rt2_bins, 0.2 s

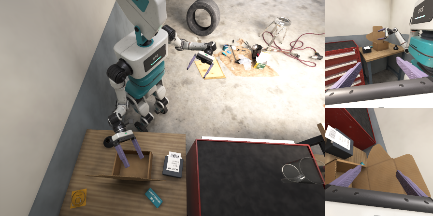R 439 -523 233, 90 -35 -26, 1 -58 81, 128. L 343 221 218, 12 -97 -20, -98 -15 13, 128. Base. Camera 656 -516 1058, -33 36 -88, 77 64 -3

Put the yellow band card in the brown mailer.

0 106 99 126 85 141 108 0 128 128 128 128 128 128 0 128 128 128
